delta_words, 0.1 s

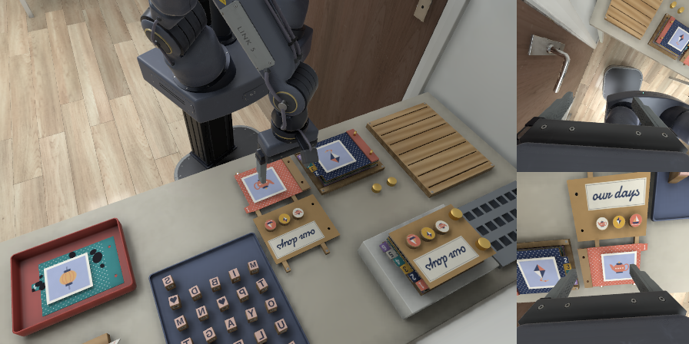R 61 592 442, 0 100 0, -90 0 -43, 98. L 301 312 882, 0 100 0, -70 0 -71, 110. Base. Camera 668, 0 81 59, 100 -1 0

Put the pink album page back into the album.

R left 35 down 18 near 14 tipaway 0 L right 0 tipaway 0 B500500500
